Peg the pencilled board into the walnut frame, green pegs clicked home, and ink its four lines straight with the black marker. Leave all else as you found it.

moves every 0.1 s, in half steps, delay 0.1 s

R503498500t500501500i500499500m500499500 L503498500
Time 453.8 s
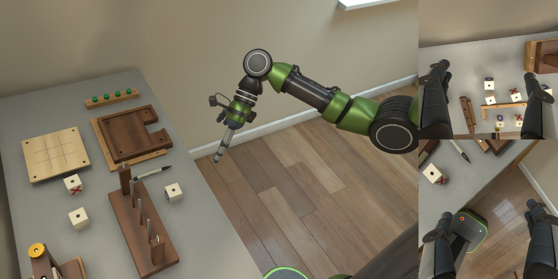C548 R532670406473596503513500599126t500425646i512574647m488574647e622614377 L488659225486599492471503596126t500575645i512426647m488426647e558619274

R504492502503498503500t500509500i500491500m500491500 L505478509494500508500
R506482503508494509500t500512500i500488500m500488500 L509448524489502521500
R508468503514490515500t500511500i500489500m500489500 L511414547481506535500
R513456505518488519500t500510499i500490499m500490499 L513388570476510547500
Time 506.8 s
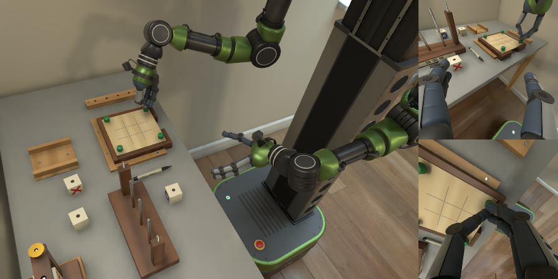C548 R472684450500600500545500589000t500495645i512505646m488504647e563642484 L533674396409538519520500598126t500575645i512426647m488426647e656636405

R503538503t500501499i500498499m500498499
R504536504t500504498i500496498m500496498
R504534504t500506498i500494498m500493498
Ri500494498m500493498
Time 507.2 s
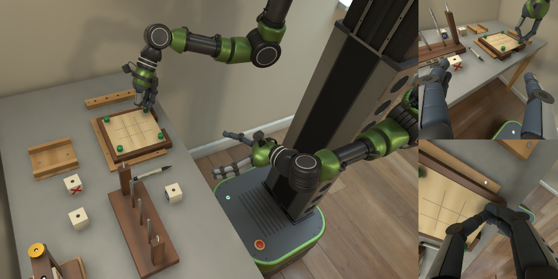C548 R471687450499600500545501589000t500497643i512504646m488504646e563642484 L534674396409537519520500598126t500575645i512426647m488426647e656636405

hold
hold
R504512504
R500492503
R486476494
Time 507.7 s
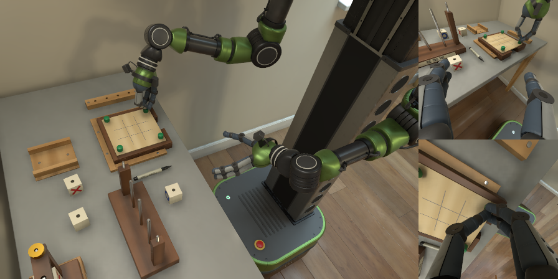C548 R471687451499600500545501589000t500497644i512504646m488504646e563642484 L534674396409537519520500598126t500575645i512426647m488426647e656636405

R465466483
R432466463t500505498i500496498m500495498
R403478446t500504498m500496498
R385488436
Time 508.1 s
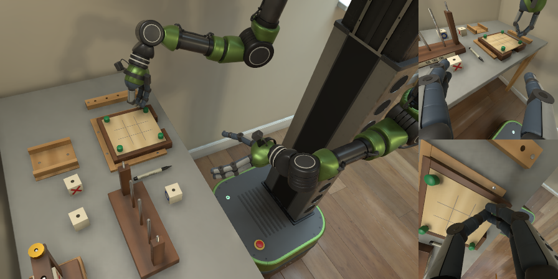C548 R464683447500600500545500589000t500496645i512504646m488503646e557642482 L533674396409538519520500598126t500575645i512426647m488426647e656636405

R380496434
R400506446t500505498m500495498
R426516460t500503499i500497499m500497499
R460528478t500501500i500499500m500499500
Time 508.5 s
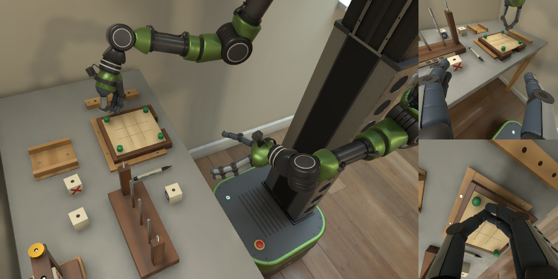C548 R446683437501600501545499589000t500496645i512504646m488503646e538637476 L533674396409538519520500598126t500575645i512426647m488426647e657636405

R483534488
R496538496t500501500i500499500
R501540501t500501500i500498499
R501534501t500502499i500496498m500496498
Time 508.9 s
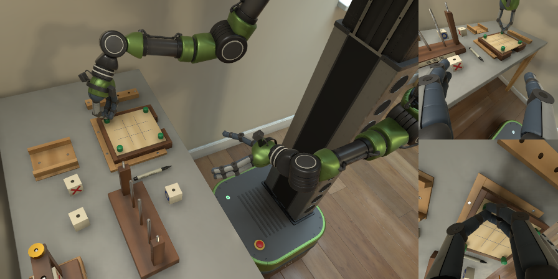C548 R442687435500600500545500589000t500498644i512505647m488505647e533634475 L534674396409537519520500598126t500575645i512426647m488426647e657636405

Rt500502499m500494497
R503532503t500505498i500493497m500492497
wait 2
R503510503
R504490502
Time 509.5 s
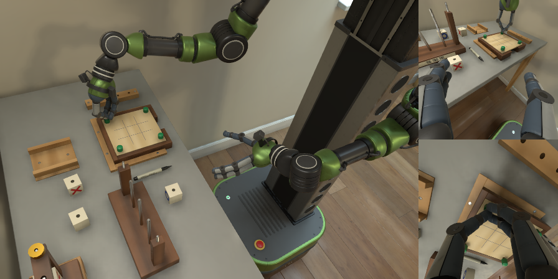C548 R442687435499600500545501589000t500498643i512506646m488505647e533634474 L534674396409537519520500598126t500575645i512426647m488426647e656636405

R510476488
R522464465
R542464433t500504498i500495498m500495497 L503498500
R560476403
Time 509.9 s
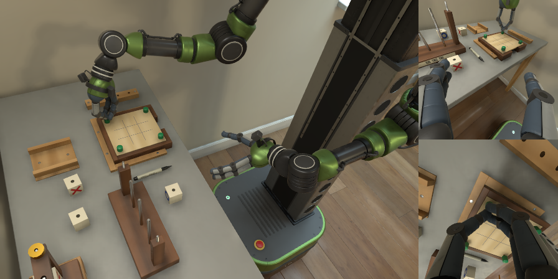C548 R443685433500600500545500589000t500497644i512504646m488503646e534635474 L533674396409538519520500598126t500575645i512426647m488426647e656636405

R569490383m500495498
R567498379t500506498i500494498m500494498
R557508397
R542518425t500504498i500496498m500495498
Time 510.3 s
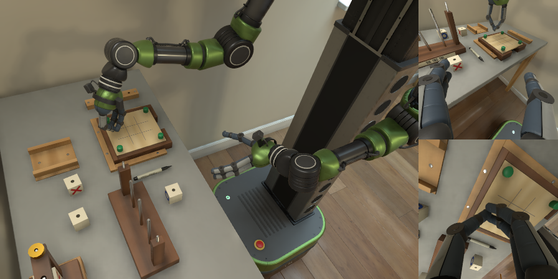C548 R453682416500600501545500589000t500497644i512504646m488503646e538636469 L533674396409538519520500598126t500575645i512426647m488426647e657636405

R527530456t500499501i500499500m500499500
R515538481
R507540493m500499499
R506542500t500503499i500496498m500495498
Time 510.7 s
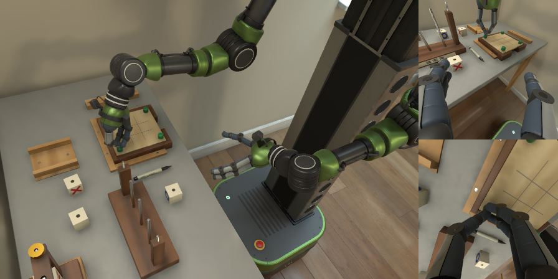C548 R458686406500600500545500589000t500496645i512505647m488504647e539636467 L533674396409538519520500598126t500575645i512426647m488426647e656636405

R504538502
Rt500501500i500497498m500496498
Rt500501500i500495498m500494498
R501532504t500502499i500493497m500493497
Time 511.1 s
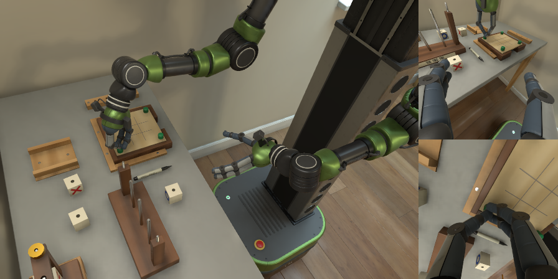C548 R458687406499600500545501589000t500499643i512506647m488506647e539635467 L534674396409537519520500598126t500575645i512426647m488426647e656636405

Rt500503499i500492497m500491497
hold
R503520503
R503500503
R510482507
R525468515
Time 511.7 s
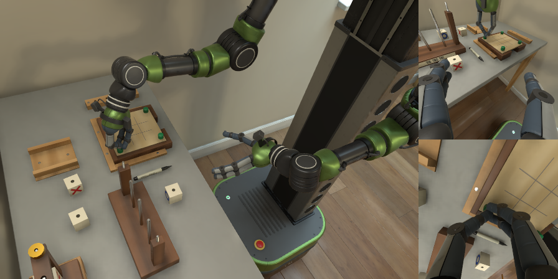C548 R458687406499600500545500589000t500500643i512505647m488506647e539636467 L534674396409537519520500598126t500575645i512426647m488426647e656636405

R553462530t500503499i500494498m500494498
R589470548t500502499i500496498m500496498
R614484563
R625494569t500502499i500496498m500496498
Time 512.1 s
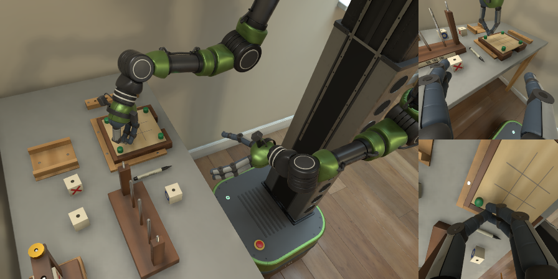C548 R465683410500600500545500589000t500498644i512504646m488504647e546638470 L533674395409538519520500598126t500575645i512426647m488426647e656636405

R613502561t500503499m500495498
R590512549t500504499i500495498
R561524533t500500501i500499499m500498499
R535534519t500499501i500499500
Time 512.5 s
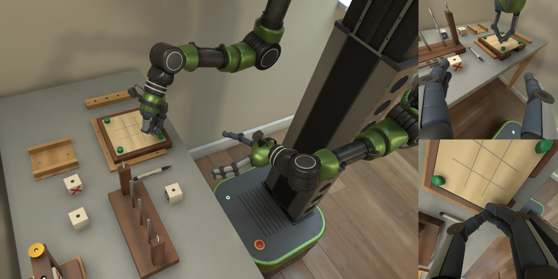C548 R483683420499600500545500589000t500498644i512504646m488504647e563642481 L533674396409538519520500598126t500575645i512426647m488426647e656636405

R517540509m500499500
R506542503t500499500i500499500
R506542503t500501500i500497499m500498500
Rt500503499i500495498m500497499
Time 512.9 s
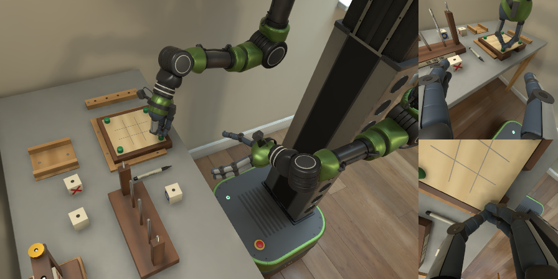C548 R487687422499600500545501589000t500497644i512505647m488503646e567642484 L533674396409537519520500598126t500575645i512426647m488426647e656636405

Rt500505498i500494497m500495498
hold
R504534504t500506498i500494497m500494498
hold
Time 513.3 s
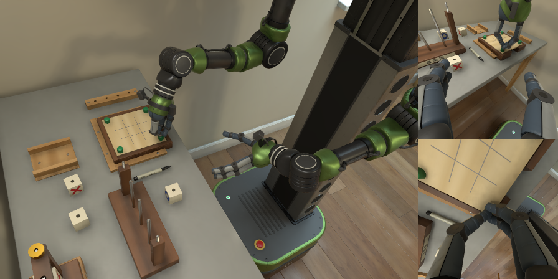C548 R487687422499600499545502589000t500498643i512504646m488504645e567642484 L534674396409537519520500598126t500575645i512426647m488426647e656636405

R504530504
R504512504
R503492503503498497500
R499478496501488499500
R492466483501476499500
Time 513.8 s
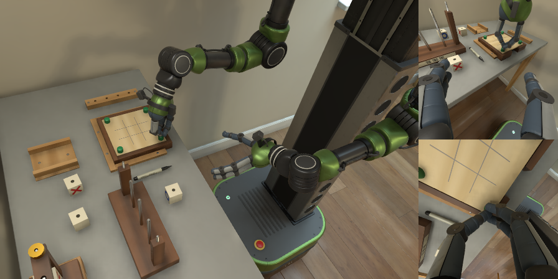C548 R487687422500600500544500590000t500498644i512503646m488503646e567643483 L533674395409538519520500598126t500575645i512426647m488426647e656636405

R481460468500460500500t500503499i500496499m500496499
R476466460500448500500t500502499
R474476461500448500500i500497498m500496499
R477482467500456500500t500501500i500498499m500497499
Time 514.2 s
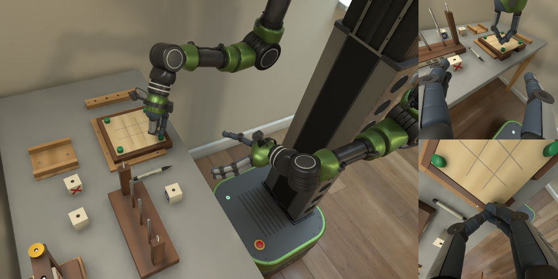C548 R484682417500600500524500597000t500498644i512504647m488504647e561642480 L533674396409538519520500598126t500575645i512426647m488426647e656636405

R486488480500472500500
Ri500497499
Rt500499500i500499499m500499499
hold
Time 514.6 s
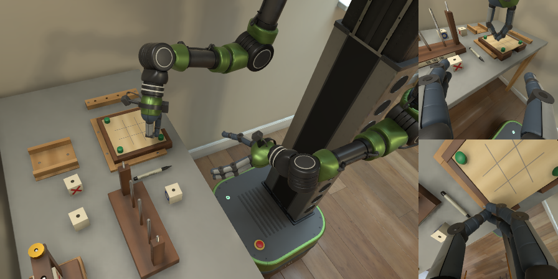C548 R482680413500600501508499600000t500497645i512504647m488504647e555641476 L533674395409538519520500598126t500575645i512426647m488426647e656636405

hold
R500500500t500501500i500498499
Rm500498499
hold
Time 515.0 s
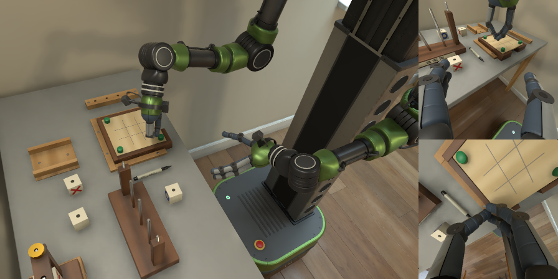C548 R482680413500600500508500600000t500497645i512504646m488504646e555641476 L533674396409538519520500598126t500575645i512426647m488426647e656636405

Rt500499500m500499500
hold
Ri500499500
Rt500490504i500509503m500509503
Rt500474508i500526506m500526506
Rt500444505i500553504m500553504
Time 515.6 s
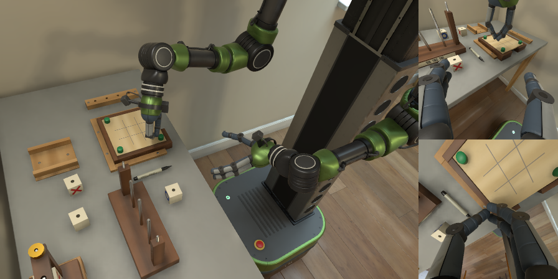C548 R482680413500600500508500600000t500491647i512508648m488508648e555641476 L533674396409538519520500598126t500575645i512426647m488426647e656636405

Rt500441498i500551501m500551501
Ri500542495m500543495
Rt500477493i500524494
Ri500514495m500514495
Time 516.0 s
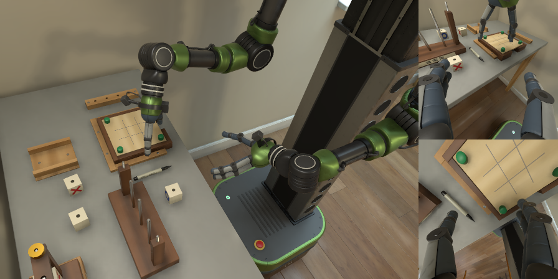C548 R482680413500600500508500600116t500431648i512564650m488565650e555641476 L533674396409538519520500598126t500575645i512426647m488426647e656636405

hold
Rt500503500i500499499m500499499
R502500496500496500500t500512500i500489499m500489499
R500500492499494499500t500512500
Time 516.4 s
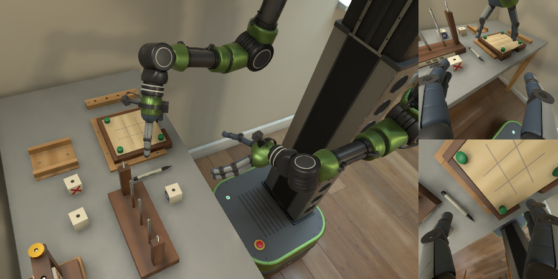C548 R482680413500600500508500600126t500427646i512571647m488571647e555641476 L533674396409538519520500598126t500575645i512426647m488426647e656636405

R502500487499490499500t500511499i500490499m500490499
R500500486497490500500t500511500i500489500m500489500
R499502482499488501500t500512500i500488500m500488500
R499502479499486501500t500512500i500487500m500488500
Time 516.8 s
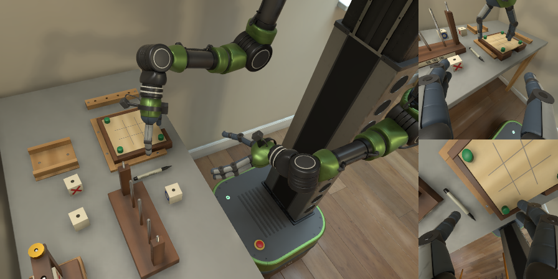C548 R481680411500600500503500600096t500443646i512556647m488556647e554641475 L533674396409538519520500598126t500575645i512426647m488426647e656636405

R499500476500484500500t500512498i500488497m500489498
R499502473499482499500t500512493i500488492m500488493
R499502473499480499500t500513487i500486485m500487487
R499502470497480500500t500512486i500488487m500488486
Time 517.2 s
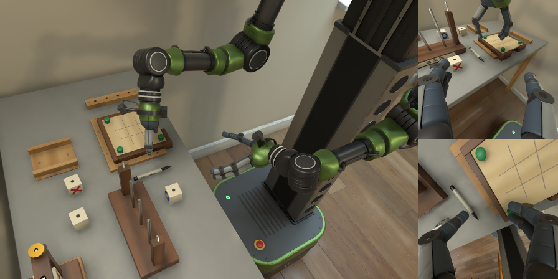C548 R481681407500600499494501600064t500459641i512539641m488540642e551640473 L533674396409538519520500598126t500575645i512426647m488426647e656636405

R499500470497480500500t500511490i500489492m500490490
R499502470497480500500t500511496i500490498m500490496
R499502470497480500500t500510499i500494500m500490499
R498502472497480500500t500505500i500495500m500495500
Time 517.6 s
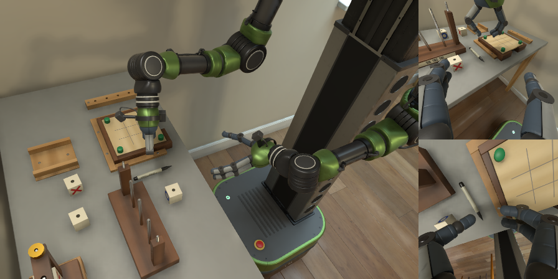C548 R481681402501600498482502598036t500473630i512525631m488526631e548639470 L533674396409538519520500598126t500575645i512426647m488426647e656636405

R498502472499480501500t500504500i500496500m500495500
R499500470499480501500t500504498i500496499m500497499
R499502470499480499500t500502500m500498500
R501502472499480499500t500504498i500497499m500497499
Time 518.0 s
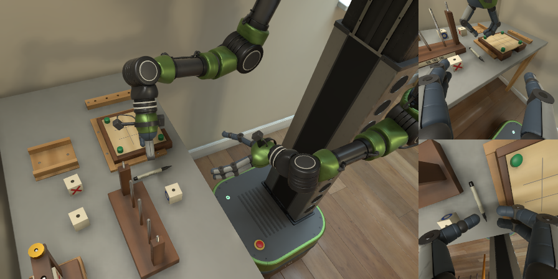C548 R480682397501600497472503596024t500479629i512521631m488521630e545637467 L533674396409538519520500598126t500575645i512426647m488426647e656636405

R498502472499480499500t500500501i500499500m500499500
R499502473497480500500
R499502473497482500500
R499504476499482501500t500499500i500501500
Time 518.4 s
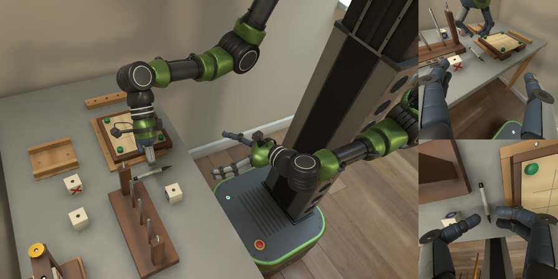C548 R480682393502600497461504592022t500480630i512519630m488519630e541635463 L533674395409538519520500598126t500575645i512426647m488426647e656636405

R499506479499486501500
R499512484500488500500
R502514490
R500514494
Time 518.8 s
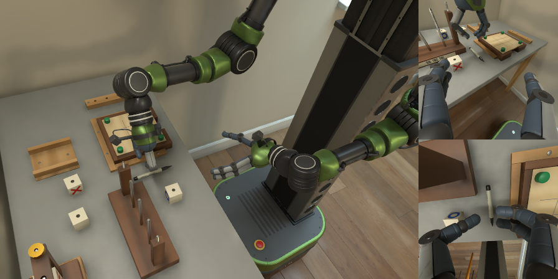C548 R480684389502600497454504589024t500479629i512520630m488519630e539634461 L533674395409538519520500598126t500575645i512426647m488426647e656636405

R501514499
R500512500
R501520501
R501528501
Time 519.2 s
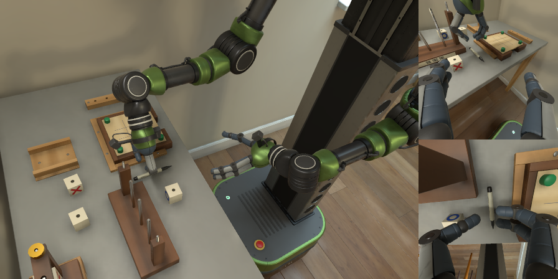C548 R480686388502600497453504588024t500479629i512520630m488519630e538633460 L533674396409538519520500598126t500575645i512426647m488426647e656636405

R501536501
R501540501
R501540501
R501536501
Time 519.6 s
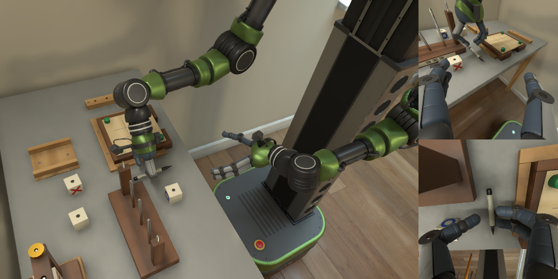C548 R480692388502600497453504588024t500479629i512520630m488519630e538633460 L533674395409538519520500598126t500575645i512426647m488426647e656636405

R501526501
hold
hold
hold
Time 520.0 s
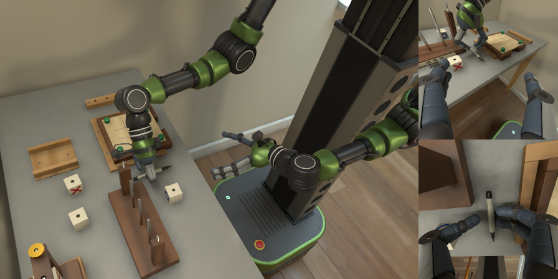C548 R480696389502600497453504588024t500479629i512520630m488519630e538633460 L533674395409538519520500598126t500575645i512426647m488426647e656636405

hold
R501506501500498500500
R500514500
R499522499
R499524499
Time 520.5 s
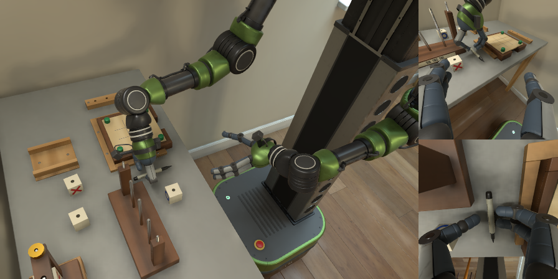C548 R480697389502600497452504588024t500479629i512520630m488519630e537633459 L533674396409538519520500598126t500575645i512426647m488426647e656636405

R500524500
R501520501
hold
hold
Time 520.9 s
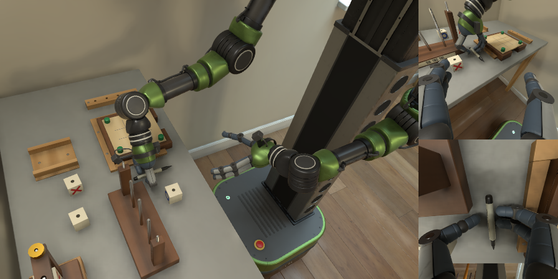C548 R479701388502600497452504588024t500479629i512520630m488519630e537633459 L533674395409538519520500598126t500575645i512426647m488426647e656636405

hold
Rm500501501
Ri500500501
hold
Rt500504501i500496501m500496501
Ri500495500
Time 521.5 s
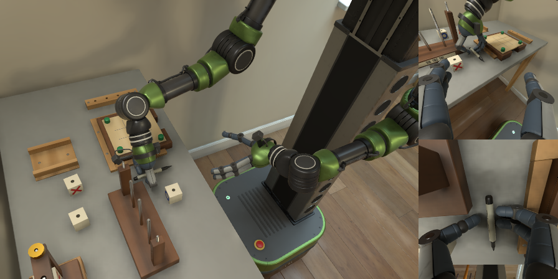C548 R479702388502600496452504588023t500479629i512520630m488519630e537633459 L533674396409538519520500598126t500575645i512426647m488426647e656636405

Rt500505500i500495500m500495500
Rt500505500i500495500m500495500
R500504503t500505500i500495500m500495500
Rt500504500i500495500m500495500
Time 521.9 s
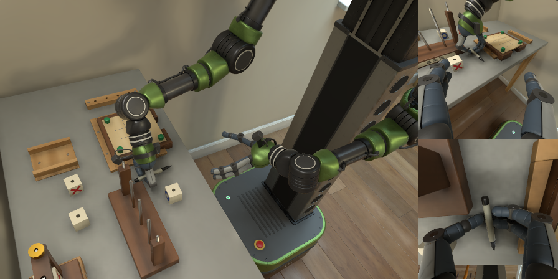C548 R479702388502600496452504588012t500485629i512514630m488514631e536633459 L533674395409538519520500598126t500575645i512426647m488426647e656636405

Rt500504500i500495500m500495500
R500504503500500500500t500501500i500500499m500499500
Rt500502499i500499499m500499499
Rt500503498
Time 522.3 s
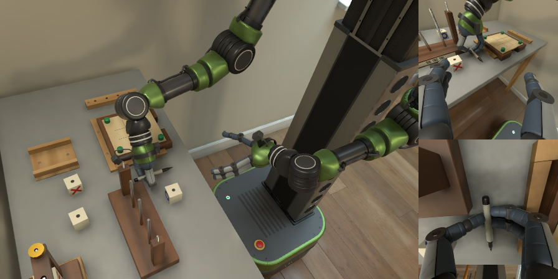C548 R479702388502600496452504588007t500487629i512512631m488511631e536632459 L533674396409538519520500598126t500575645i512426647m488426647e656636405

Ri500497499m500498499
hold
R503498503
R503492503
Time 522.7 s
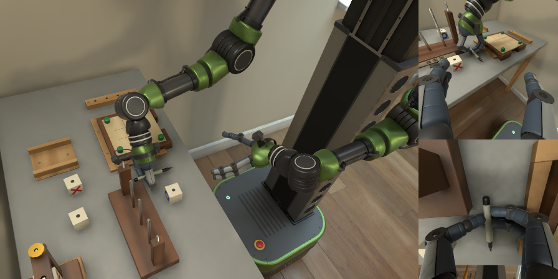C548 R479702388502600496452504588007t500487628i512511630m488511630e536632459 L533674395409538519520500598126t500575645i512426647m488426647e656636405

R503482503
R501470501
R501460501
R501450501
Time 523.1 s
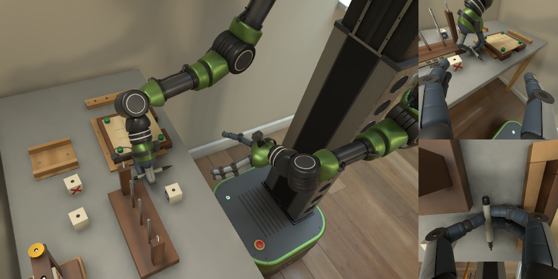C548 R479699388502600496452504588007t500487629i512511630m488511630e537633459 L533674395409538519520500598126t500575645i512426647m488426647e656636405

R501454501
R501468501
R501484501
hold
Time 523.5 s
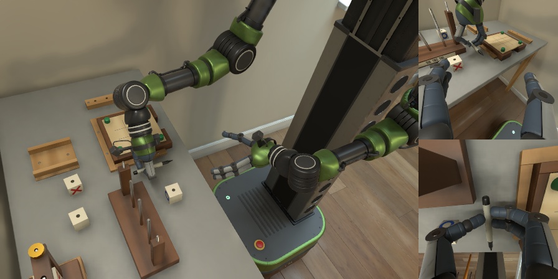C548 R479693388502600496452504588007t500487629i512511630m488511630e537633460 L533674396409538519520500598126t500575645i512426647m488426647e656636405

hold
hold
R490476510494500511500t500504499m500497499
R478454521488500522500t500507497i500495498m500495498
R468436539483498535500t500508496i500494497m500494497
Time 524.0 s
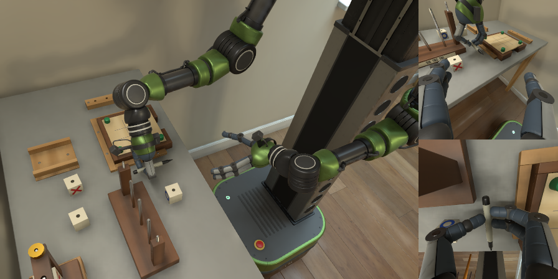C548 R479692389501600496452504588007t500487629i512511630m488511630e538633460 L533674395409538519520500598126t500575645i512426647m488426647e656636405

R463430551480498540500t500508495m500493496
R463440568479498545500
R462452582479500545500i500493497
R466464592480500543500
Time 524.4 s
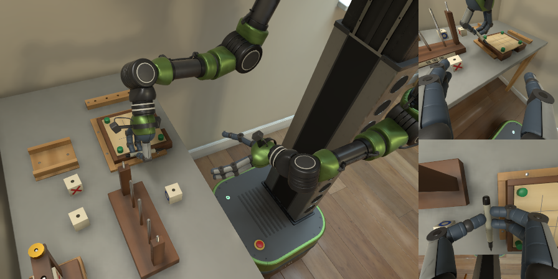C548 R473681395481597485451503587005t500488628i512511630m488511630e545638468 L533674396409538519520500598126t500575645i512426647m488426647e656636405

R467472597480500543500
R470478597480498540500
R473486594482498539500
R481502576486500529500
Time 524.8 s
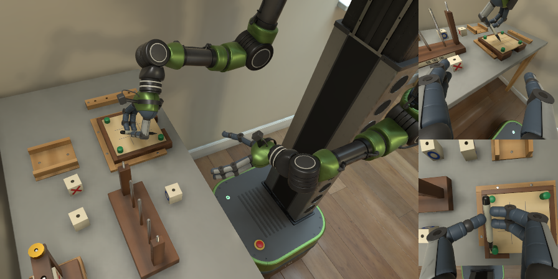C548 R466676410459587474450502586005t500488628i512511630m488511630e556641478 L533674396409538519520500598126t500575645i512426647m488426647e656636405

R488518555492500521500
R496528534
R501530518
R504524510
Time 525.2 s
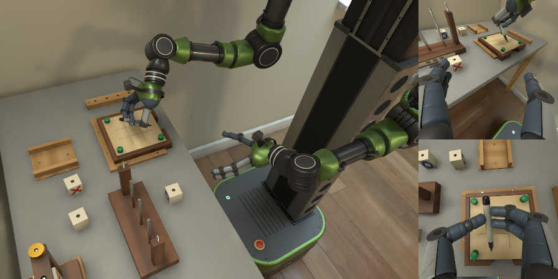C548 R463678420448579469449500586005t500488628i512511630m488511630e564642483 L533674396409538519520500598126t500575645i512426647m488426647e656636405

R503514506
hold
hold
hold
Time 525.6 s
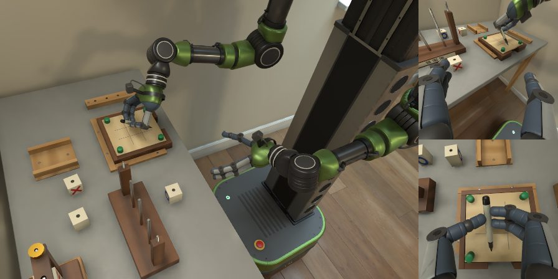C548 R463681421447579469449500586005t500488628i512511630m488511630e565642483 L533674396409538519520500598126t500575645i512426647m488426647e656636405

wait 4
R503504500
R504510499
R501514499
R500512497
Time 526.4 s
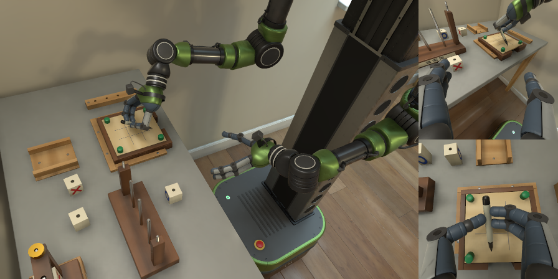C548 R463682421447579469449500586005t500488628i512511630m488511630e565642483 L533674396409538519520500598126t500575645i512426647m488426647e656636405

R497506497
R494502497
R490500495
R486498494
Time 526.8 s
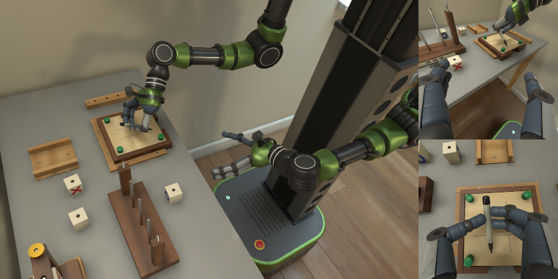C548 R463683421447579469449500586005t500488628i512511631m488511630e564642483 L533674396409538519520500598126t500575645i512426647m488426647e656636405

R479498489
R472498485
R468498481
R465498481
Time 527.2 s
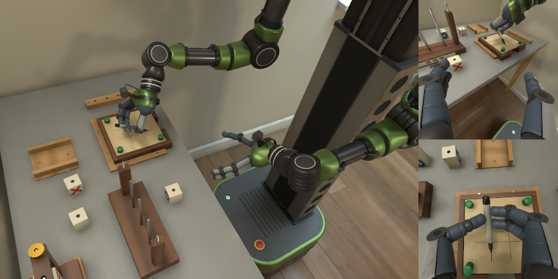C548 R459683419447579469449500586005t500488628i512511631m488511630e561642482 L533674396409538519520500598126t500575645i512426647m488426647e656636405

R465500481
R467498482t500507496i500493495
R465498481
R465498481
